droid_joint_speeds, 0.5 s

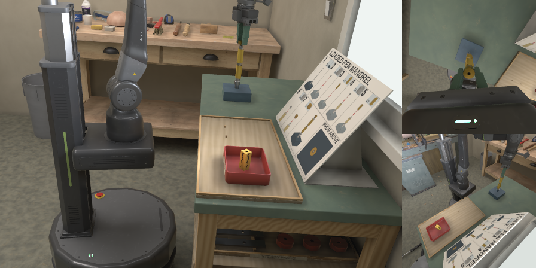R joints -11 17 66 0 97 -6, 507 23 1067, 0 0 -100, 29 -96 0, 26. Torso joints 289. Camera 109 -1314 1346, 17 88 -44, 98 -16 6

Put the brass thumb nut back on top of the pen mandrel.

[-0.01, 0.00, 0.00, -0.01, 0.00, 1.90, 1.00, 0.000]
